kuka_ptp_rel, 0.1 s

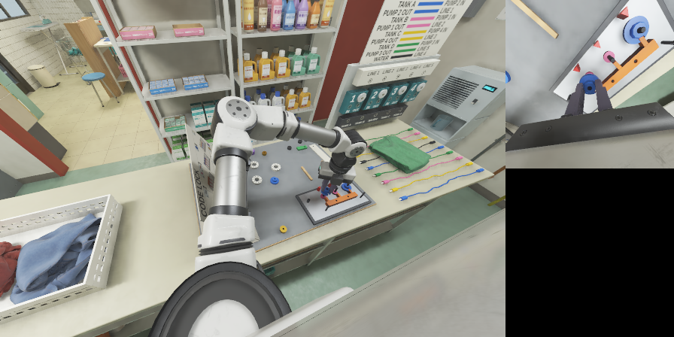R joints 12 108 108 99 73 70 -70, 509 -447 87, -1 -1 -100, -58 -81 1, 21. Torso joints 638. Base. Camera 245 -29 629, 64 -24 -73, -36 -93 0

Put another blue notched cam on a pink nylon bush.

PTP_REL {A1 0.10, A2 -0.36, A3 0.37, A4 0.01, A5 0.40, A6 -0.34, A7 -0.13}
GRIP(11.0)
